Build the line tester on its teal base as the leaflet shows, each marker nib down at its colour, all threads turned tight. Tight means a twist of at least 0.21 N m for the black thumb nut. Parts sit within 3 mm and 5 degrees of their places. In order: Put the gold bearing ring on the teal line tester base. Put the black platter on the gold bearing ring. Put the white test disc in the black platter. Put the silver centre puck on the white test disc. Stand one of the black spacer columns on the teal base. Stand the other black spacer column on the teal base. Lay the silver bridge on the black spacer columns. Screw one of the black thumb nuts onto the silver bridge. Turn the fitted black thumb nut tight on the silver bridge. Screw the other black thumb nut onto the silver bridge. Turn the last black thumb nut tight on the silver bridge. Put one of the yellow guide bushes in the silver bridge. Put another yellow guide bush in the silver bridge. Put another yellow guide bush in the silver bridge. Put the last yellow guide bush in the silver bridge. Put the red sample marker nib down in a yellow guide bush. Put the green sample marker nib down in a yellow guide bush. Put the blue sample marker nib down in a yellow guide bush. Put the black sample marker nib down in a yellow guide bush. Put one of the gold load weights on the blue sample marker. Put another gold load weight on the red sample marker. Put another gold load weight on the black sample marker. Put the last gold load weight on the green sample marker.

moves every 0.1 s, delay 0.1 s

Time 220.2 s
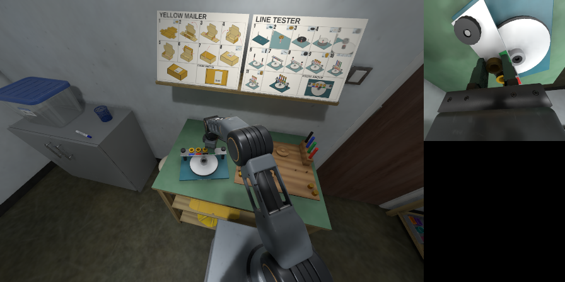C548 R500667385500600500476500403029e524575316

hold
hold
hold
hold
hold
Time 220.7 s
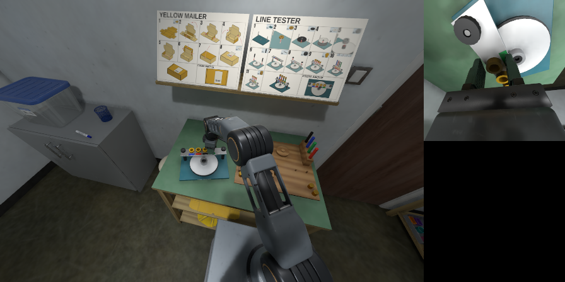C548 R500667385500600500476500403041e524575316

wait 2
R501494500
R504487500500499500500
R516481500501496500500
R529480499501493499489
R543485498502490499500
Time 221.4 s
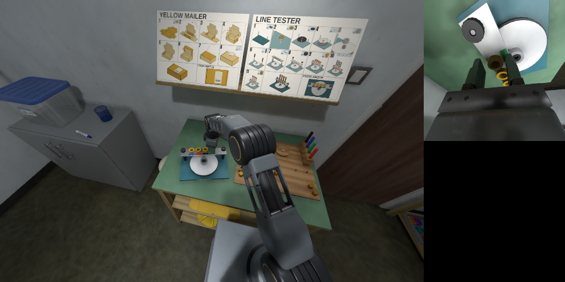C548 R503663385500600501478501402041e526572314

R552492497503487498500
R556496497503486498500
R557497497502485497500
R557497498502485497500
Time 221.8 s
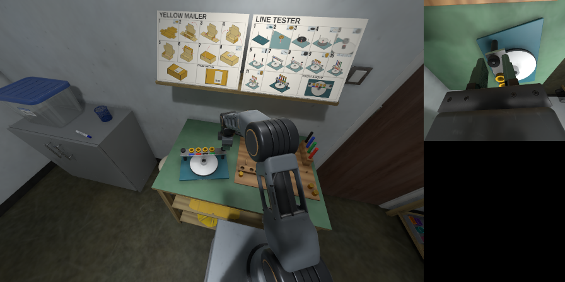C548 R523658384502600504495505400030e536564311

R557496498502486497500
R557496497502486497500
R557496497502485497500
R557496497502485497500
